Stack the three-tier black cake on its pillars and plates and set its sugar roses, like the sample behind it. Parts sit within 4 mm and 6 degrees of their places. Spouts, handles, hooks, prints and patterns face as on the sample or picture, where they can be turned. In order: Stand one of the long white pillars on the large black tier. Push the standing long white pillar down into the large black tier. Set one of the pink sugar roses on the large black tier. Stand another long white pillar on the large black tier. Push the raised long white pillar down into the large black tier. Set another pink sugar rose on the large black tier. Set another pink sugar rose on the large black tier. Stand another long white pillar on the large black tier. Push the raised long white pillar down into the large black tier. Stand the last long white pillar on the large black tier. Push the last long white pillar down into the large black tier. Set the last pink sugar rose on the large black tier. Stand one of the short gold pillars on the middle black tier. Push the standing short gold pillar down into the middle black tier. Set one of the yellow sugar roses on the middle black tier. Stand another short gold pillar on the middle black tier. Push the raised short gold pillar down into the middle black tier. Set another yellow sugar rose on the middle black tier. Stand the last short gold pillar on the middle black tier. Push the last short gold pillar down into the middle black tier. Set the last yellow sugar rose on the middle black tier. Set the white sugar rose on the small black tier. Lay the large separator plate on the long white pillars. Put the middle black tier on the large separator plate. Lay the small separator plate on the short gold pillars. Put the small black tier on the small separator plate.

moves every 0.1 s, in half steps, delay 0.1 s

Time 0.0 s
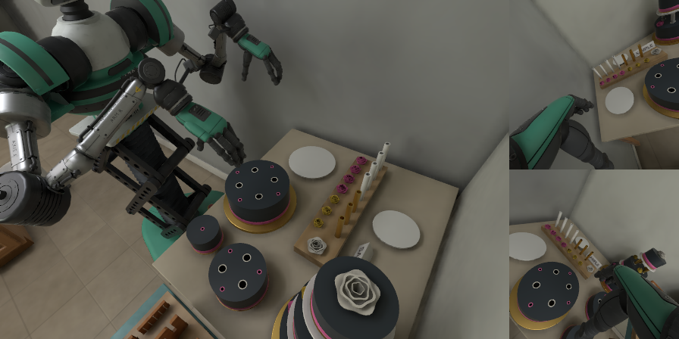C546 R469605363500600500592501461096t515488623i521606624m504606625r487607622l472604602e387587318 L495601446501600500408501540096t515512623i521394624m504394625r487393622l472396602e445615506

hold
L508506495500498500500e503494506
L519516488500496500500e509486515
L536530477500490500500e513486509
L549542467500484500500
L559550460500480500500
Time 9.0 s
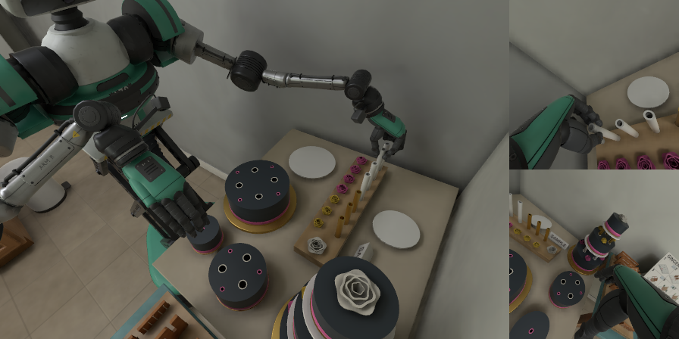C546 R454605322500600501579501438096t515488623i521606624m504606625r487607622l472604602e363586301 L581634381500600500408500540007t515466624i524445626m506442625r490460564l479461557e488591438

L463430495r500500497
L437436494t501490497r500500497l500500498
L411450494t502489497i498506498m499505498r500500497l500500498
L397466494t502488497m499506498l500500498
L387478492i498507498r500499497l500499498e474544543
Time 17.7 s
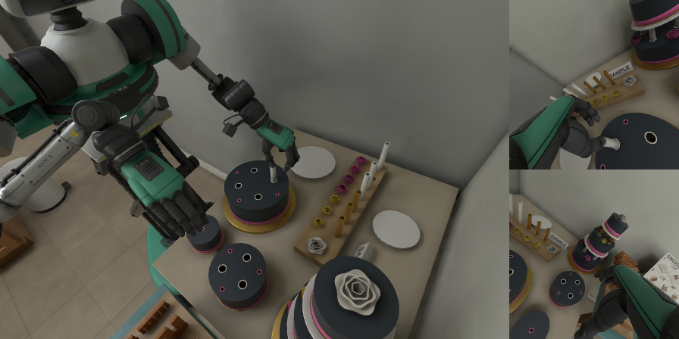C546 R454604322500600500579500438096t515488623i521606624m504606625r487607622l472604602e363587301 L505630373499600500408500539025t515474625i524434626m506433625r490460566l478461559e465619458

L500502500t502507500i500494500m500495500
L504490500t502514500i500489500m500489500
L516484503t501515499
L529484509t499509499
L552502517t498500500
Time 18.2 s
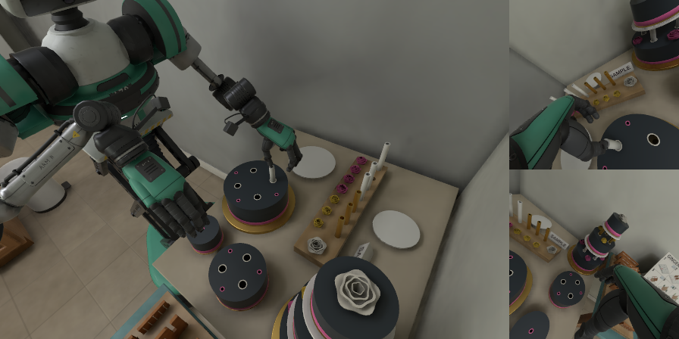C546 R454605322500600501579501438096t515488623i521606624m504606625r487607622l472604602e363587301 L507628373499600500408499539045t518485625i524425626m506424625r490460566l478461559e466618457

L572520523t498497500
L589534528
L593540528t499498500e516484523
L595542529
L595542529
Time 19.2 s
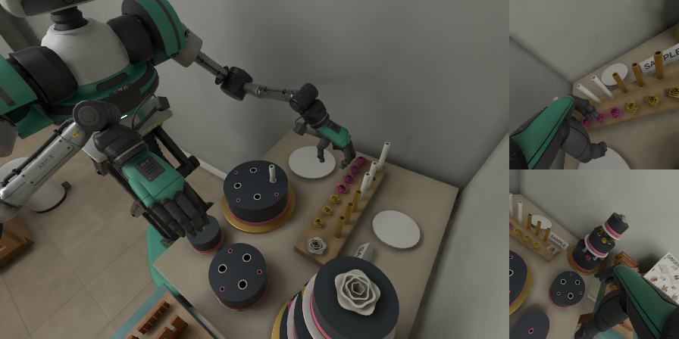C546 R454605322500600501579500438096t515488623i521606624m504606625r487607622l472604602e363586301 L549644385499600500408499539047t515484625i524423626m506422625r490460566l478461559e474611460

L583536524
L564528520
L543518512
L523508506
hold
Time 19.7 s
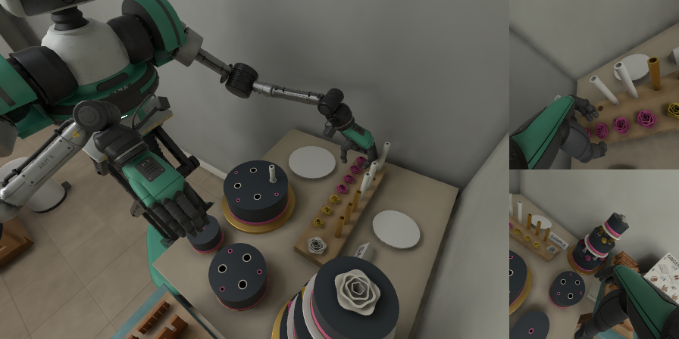C546 R454605322500600501579501438096t515488623i521606624m504606625r487607622l472604602e363586301 L568652391499600500408499539047t515484625i524423626m506422625r490460566l478461559e480606454

hold
hold
hold
R492490483500496500500 L500514500502500498500t500497500i500504500m500503500
R487478463500492500500 L502530500t500495500i500506500m500505500
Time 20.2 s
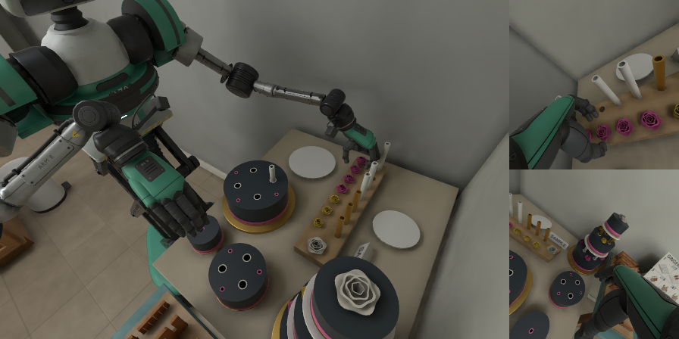C546 R454605322500600501579501438096t515488623i521606624m504606625r487607622l472604602e363586301 L569652391499600500408500539047t515484625i524423626m506422625r490460566l478461559e480605454

R476464438500486500500 L500536498t500495500i500506500m500505500
R471456424500480500500 L500528498t500495500i500506500m500505500
R468450413500474500500 L498518500t500496500i500506500m500505500
R468448411500470498500 Lt500496500i500507500m500505500
R468448411498470498500 Lt500495500i500507500m500505500
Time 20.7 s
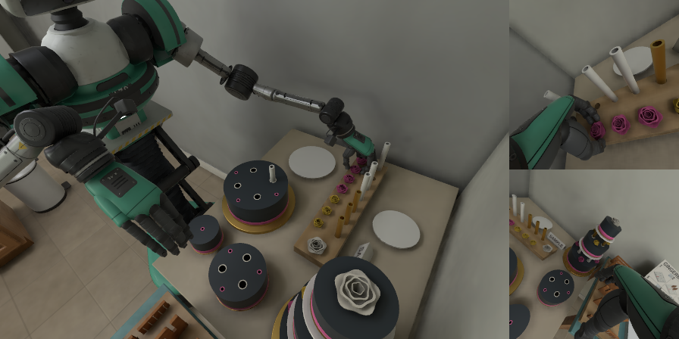C546 R449596307499600501587501450096t515488623i521606624m504606625r487607622l472604602e351580298 L569659391500600500408500539032t515478625i524431626m506429625r490460566l478461559e479606452

R466448413498472500500 L500498500t500498500i500504500m500505500
R468450417500474500500 Lt500500499i500501499m500505500
R471456422500478500500 L500496500t500495499i499505499m500501499
R478466440500484500500 L500478500t501490498i499507498m500502498r500500499l501499499
R484476459498490500500 L498456498t501488498m500502498r500500497l501499497
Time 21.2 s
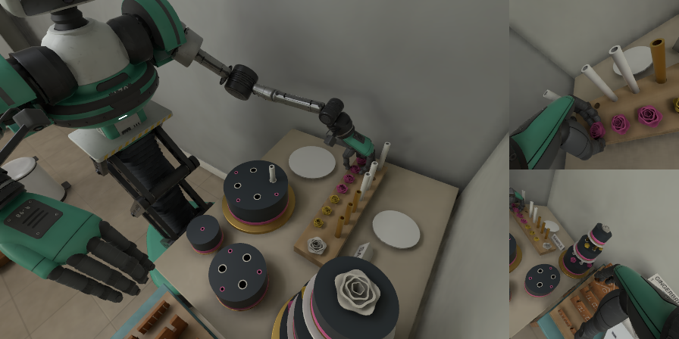C546 R441584285500600500596500472096t515488623i521606624m504606625r487607622l472604602e342573298 L569659391500600500408500539028t515477624i524435626m506434626r490460566l478461559e479606452

R492488481 L495436494t501490498m500503499
L487430487t501490498r500500497
R500498500500500500500 L469432467m500504499r500500497l501499498
L447440447t501489498i499507498l501499498
L427458428t501488498r500500497l500499498
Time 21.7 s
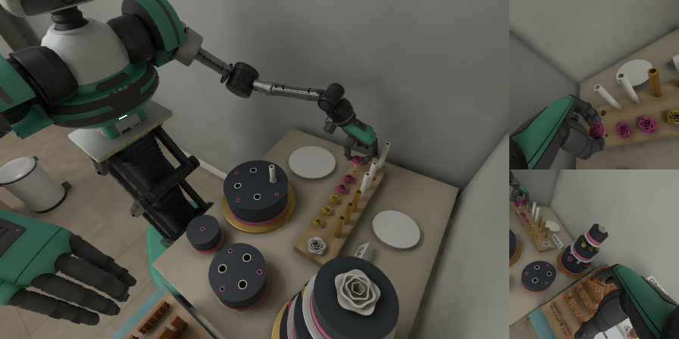C546 R439580279500600500597500477096t515488623i521606624m504606625r487607622l472604602e342572297 L566645388501600500408500539026t515476624i524436626m506434625r490460562l479460556e480605454

L418472421t502487497i498508498m500505498r500500497l500500498
L412482422l500500498e486516475
L411484424r500499497l500499498
L405486432l500499498
L400484437500502500500
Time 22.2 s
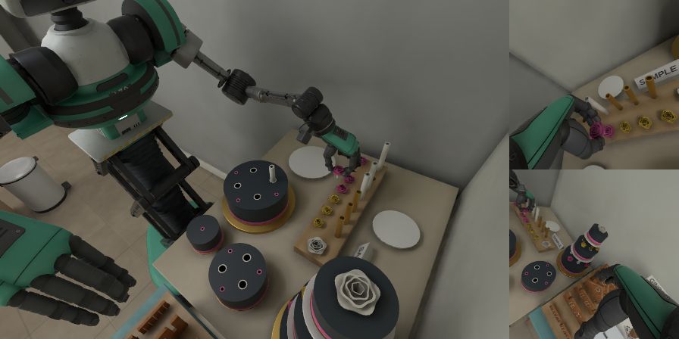C546 R439581279500600500597500477096t515488623i521606624m504606625r487607622l472604602e343573297 L545637369501600500408501539025t515475624i524436626m506434625r490459558l479459553e476609448

L395484448
L391484456t501487497r500499499
L389484468
L386484479
L384484489
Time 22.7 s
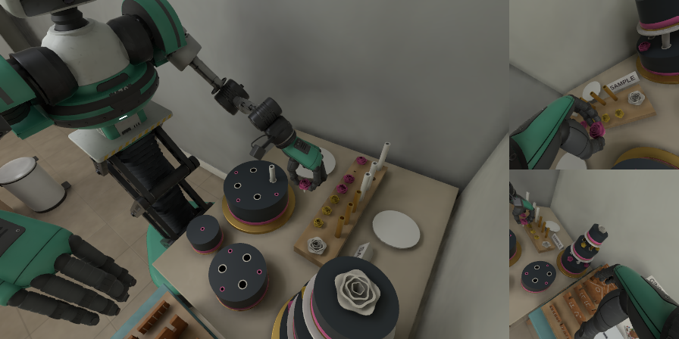C546 R439580279500600500597500477096t515488623i521606624m504606625r487607622l472604602e343572297 L519633357501600500408501539025t515475624i524436626m506434625r490458556l478459551e469615443

L383484497e470518501
L382486503e470518501
L384488509e470518501
L394498510
L410510506
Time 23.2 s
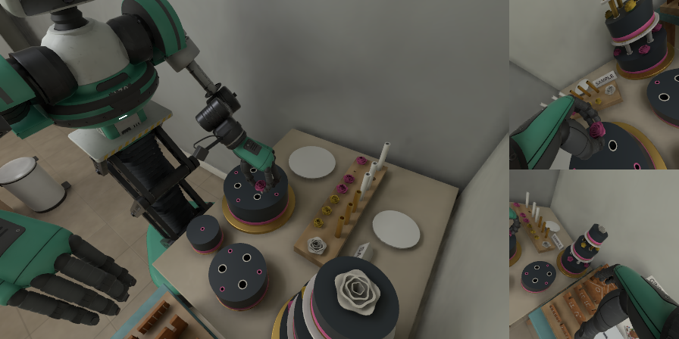C546 R439580279500600500597500477096t515488623i521606624m504606625r487607622l472604602e342572297 L489630356501600500408501539025t515475624i524436626m506434625r490458556l478459551e461620443

L438526504
L468532503
L488524503
hold
L500502500
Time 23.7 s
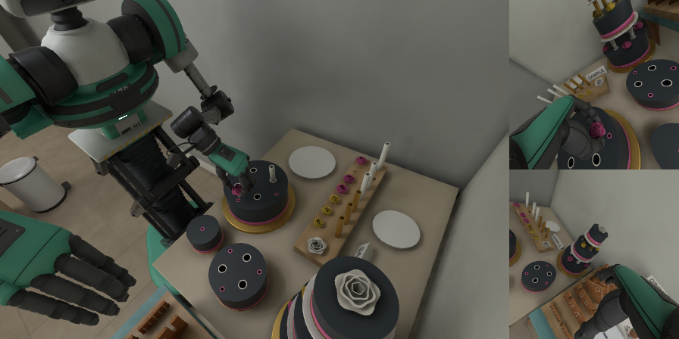C546 R439580279500600500597500476096t515488623i521606624m504606625r487607622l472604602e342572297 L475635357501600500408501539025t515475624i524436626m506434625r490458556l478459551e455624445

hold
hold
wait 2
L496506500498500502500t501484496i499510497m500506498r499499500
L492514499494498505500t501483496i499511497
L494520499
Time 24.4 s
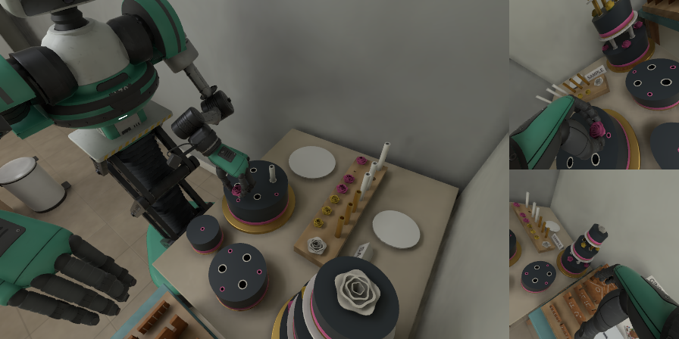C546 R439580279500600500597500476096t515488623i521606624m504606625r487607622l472604602e342572297 L475636357500600500408500539025t515475624i524436626m506434625r490458556l478459551e455624445

L498520500t502485496i498509497m500505498r500499499
L500526502
L500530502
R500500500 L500530500t502483496i498509497m500506498
L500524500
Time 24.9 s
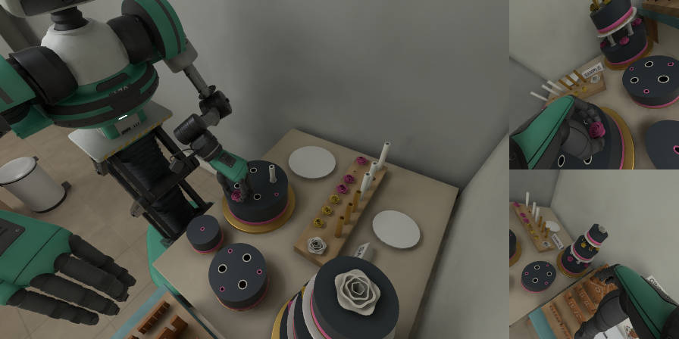C546 R439580279500600500597500476096t515488623i521606624m504606625r487607622l472604602e342572297 L474641357499600498408500538025t514475624i524436626m506435625r490457556l478459551e453625448

L500516502
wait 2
L500500500t502487497i499508498m500504499
Lt501496499i500503499m500502499
L500496500t500501500i500499500m500499500
L500494500t500501500m500499500
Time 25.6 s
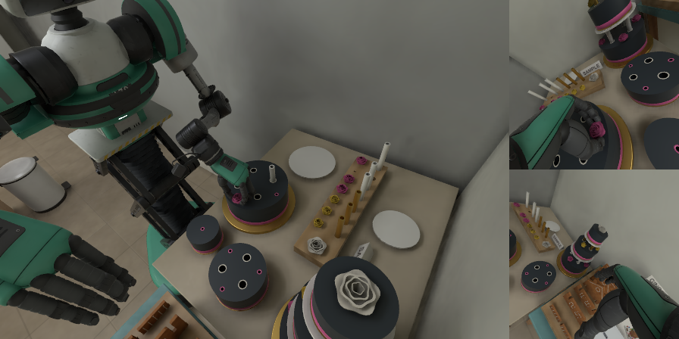C546 R439580279500600500597500476096t515488623i521606624m504606625r487607622l472604602e342572297 L474644357499600498408500538026t515476624i524436626m506434625r490457556l478459551e452625449

L500486500t500502500i499498500m500498500
L500478500t500502500i500498500m500498500
L500470500t500505500i500493500m500494500r500501501l500501501
L502468500t500503500i500492500r500501502l501502503
L514458501t500501500r500502506l501502505e519490486
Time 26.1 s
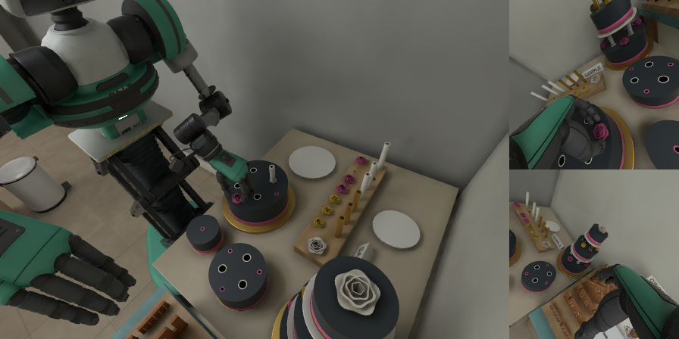C546 R439580279500600500597500476096t515488623i521606624m504606625r487607622l472604602e342572297 L474639357499600498408500538036t514480624i524430626m506429625r490457556l478459551e453625447

L533454505r500501504
L565462510t501499500m500499500r500501507
L592476514r500501505l500500502
L610486516i500501500
L614490518l500500502
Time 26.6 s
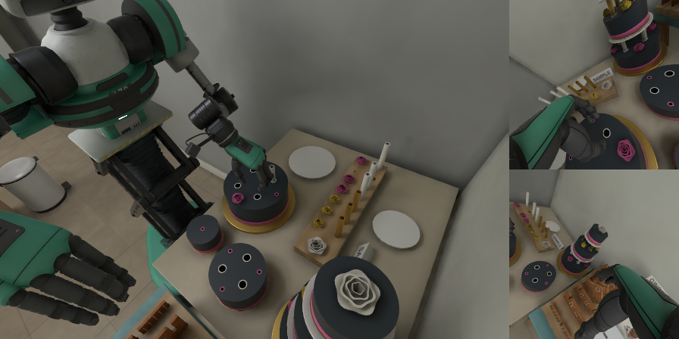C546 R439580279500600500597500476096t515488623i521606624m504606625r487607622l472604602e342572297 L486631359499600498408499539039t515480624i524426626m506426625r490459564l479461556e459622446

L616494517r500500501
L616494517502500498500l500500502
L616494517
L616494517
L614494518
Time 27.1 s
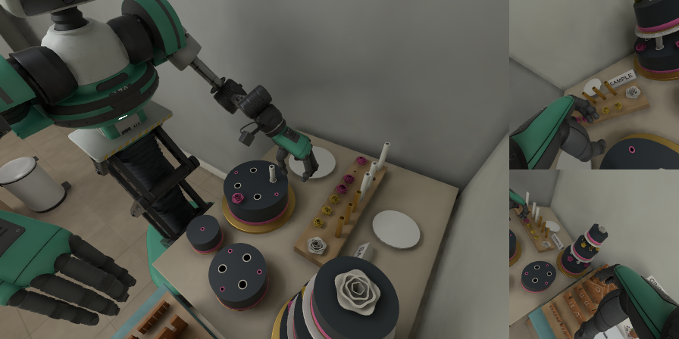C546 R439580279500600500597500476096t515488623i521606624m504606625r487607622l472604602e342572297 L518629363499600499408499539039t515480624i524427626m506426625r490460566l478461559e468616447

L614494519500500498500l501500500
L616494519
L616494517
L614494518500500498500
L614496518
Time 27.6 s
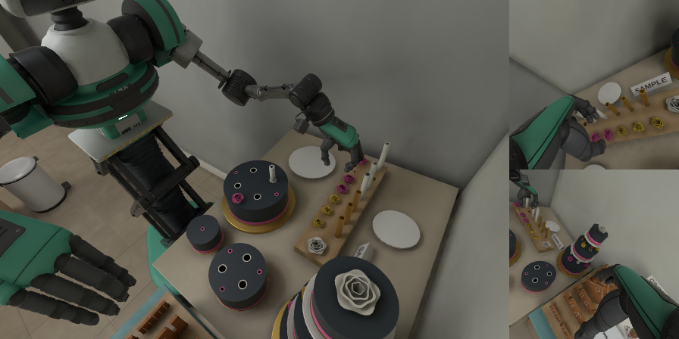C546 R439580279500600500597500476096t515488623i521606624m504606625r487607622l472604602e342572297 L547628368499600500408499539039t515480624i524427626m506426625r490460566l479461559e478607444

L610498518
L600502515
L573510511
L547518506
L520516502
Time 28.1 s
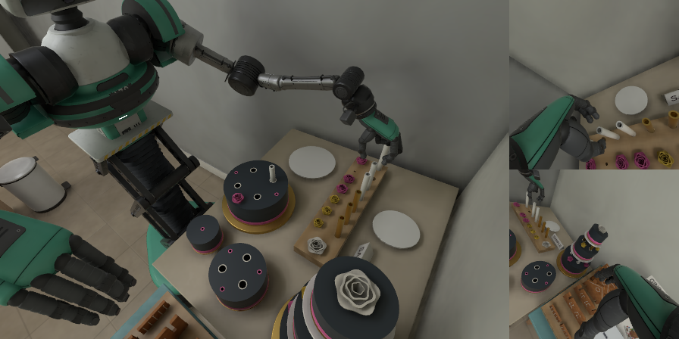C546 R439580279500600500597500476096t515488623i521606624m504606625r487607622l472604602e342572297 L571628371499600499408499539039t515480624i524427626m506426625r490460566l479461559e485594437

hold
L500500500502500498500
hold
hold
hold
